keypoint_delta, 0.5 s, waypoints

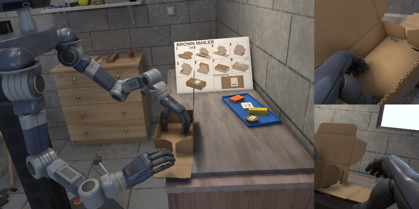R -33 523 692, 71 44 55, 58 -81 -9, 78, tips 15 0 125, 21 93 125, 4 93 125, -13 94 122, -28 95 107. L 26 533 922, -6 98 -20, -89 3 46, 63, tips 15 -8 125, 21 -86 126, 4 -86 125, -13 -86 122, -28 -88 109. Base. Camera 1390, -4 41 91, 100 9 0

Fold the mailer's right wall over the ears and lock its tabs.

R504501496498495510506492492t500496500i500504500m500504500r500504500l500503499 L499524500511499494486500507t494490499i500500500m500503501r501500500l500501500 B500500500
